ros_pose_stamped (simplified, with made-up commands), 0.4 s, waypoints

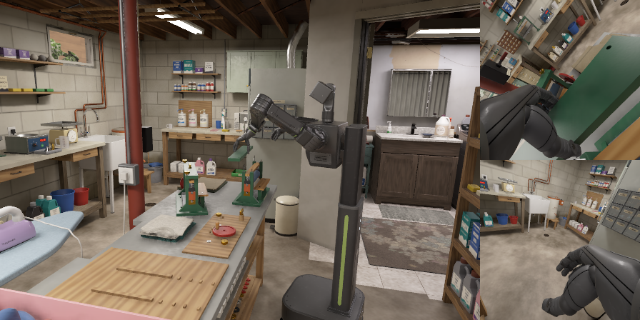R 577 -505 310, 35 30 -89, 74 -67 7, 47, tips 13 10 105, 18 69 106, 4 69 106, -11 69 102, -23 71 92. L 521 118 311, -6 10 -99, -98 -21 3, 62, tips 14 -3 105, 19 -77 106, 4 -77 106, -10 -77 103, -23 -72 93. Base. Camera -395 1860 667, 46 -86 -20, -88 -47 2
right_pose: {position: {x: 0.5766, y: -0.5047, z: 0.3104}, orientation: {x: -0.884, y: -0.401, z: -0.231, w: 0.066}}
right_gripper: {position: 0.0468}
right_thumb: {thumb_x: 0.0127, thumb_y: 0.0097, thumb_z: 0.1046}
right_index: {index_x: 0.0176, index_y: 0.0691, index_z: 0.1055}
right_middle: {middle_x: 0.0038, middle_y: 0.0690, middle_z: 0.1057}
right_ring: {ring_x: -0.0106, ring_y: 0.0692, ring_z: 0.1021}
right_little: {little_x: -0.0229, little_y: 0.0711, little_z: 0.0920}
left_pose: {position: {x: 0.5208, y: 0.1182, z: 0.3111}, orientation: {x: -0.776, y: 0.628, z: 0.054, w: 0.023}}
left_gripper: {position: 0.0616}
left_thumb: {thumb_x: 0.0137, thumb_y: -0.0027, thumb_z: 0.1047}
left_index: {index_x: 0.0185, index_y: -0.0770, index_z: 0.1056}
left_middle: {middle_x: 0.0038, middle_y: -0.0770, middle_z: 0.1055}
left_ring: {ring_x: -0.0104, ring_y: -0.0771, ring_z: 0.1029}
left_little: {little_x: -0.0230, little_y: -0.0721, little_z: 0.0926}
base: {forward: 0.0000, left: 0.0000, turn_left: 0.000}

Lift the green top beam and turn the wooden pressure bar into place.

right_pose: {position: {x: 0.5762, y: -0.5056, z: 0.3104}, orientation: {x: -0.884, y: -0.401, z: -0.231, w: 0.066}}
right_thumb: {thumb_x: 0.0126, thumb_y: 0.0099, thumb_z: 0.1045}
right_index: {index_x: 0.0175, index_y: 0.0686, index_z: 0.1055}
right_middle: {middle_x: 0.0039, middle_y: 0.0690, middle_z: 0.1057}
right_ring: {ring_x: -0.0106, ring_y: 0.0691, ring_z: 0.1021}
left_pose: {position: {x: 0.5027, y: 0.0086, z: 0.2821}, orientation: {x: -0.777, y: 0.625, z: 0.066, w: 0.039}}
left_gripper: {position: 0.0468}
left_thumb: {thumb_x: 0.0156, thumb_y: -0.0468, thumb_z: 0.0936}
left_index: {index_x: 0.0181, index_y: -0.0510, index_z: 0.1036}
left_middle: {middle_x: 0.0033, middle_y: -0.0617, middle_z: 0.1032}
left_ring: {ring_x: -0.0098, ring_y: -0.0711, ring_z: 0.1030}
left_little: {little_x: -0.0233, little_y: -0.0733, little_z: 0.0922}
